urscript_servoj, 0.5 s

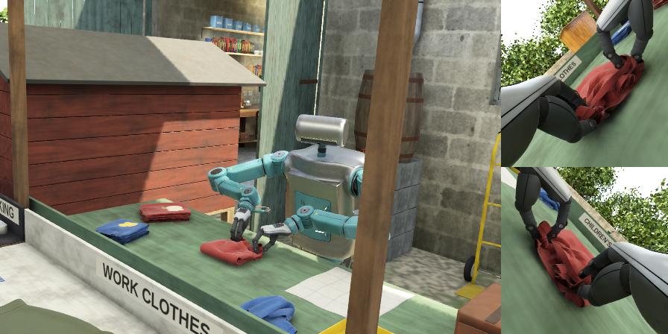R joints 80 46 -87 132 10 -63 73, 525 -73 21, 37 18 -91, 81 41 41, 0, tips 15 45 122, 22 56 125, 4 55 124. L joints 86 42 -94 130 7 -65 80, 528 56 18, 39 -18 -90, -81 39 -43, 4, tips 17 -40 122, 21 -59 125, 4 -60 124. Torso joints 166. Base. Camera 1831 1317 718, -68 -70 -20, -72 69 6
servoj([1.3942, 0.8097, -1.5119, 2.2967, 0.1668, -1.0920, 1.2778]) # right
rq_move(255) # right
set_thumb([0.015, 0.045, 0.122]) # right
set_index([0.022, 0.056, 0.125]) # right
set_middle([0.004, 0.055, 0.124]) # right
servoj([1.4964, 0.7394, -1.6422, 2.2674, 0.1171, -1.1283, 1.3988]) # left
rq_move(243) # left
set_thumb([0.017, -0.040, 0.122]) # left
set_index([0.021, -0.059, 0.125]) # left
set_middle([0.004, -0.060, 0.124]) # left
set_torso([0.166])
set_base([0.000, 0.000, 0.0000])

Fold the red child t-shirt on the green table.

servoj([1.4459, 0.7983, -1.4962, 2.2993, 0.2766, -1.1253, 1.2427]) # right
rq_move(202) # right
set_thumb([0.015, 0.027, 0.124]) # right
set_index([0.021, 0.066, 0.125]) # right
set_middle([0.004, 0.065, 0.125]) # right
servoj([1.4937, 0.7393, -1.6454, 2.2624, 0.1188, -1.1249, 1.3982]) # left
rq_move(255) # left
set_thumb([0.018, -0.060, 0.113]) # left
set_index([0.020, -0.043, 0.119]) # left
set_middle([0.005, -0.053, 0.121]) # left
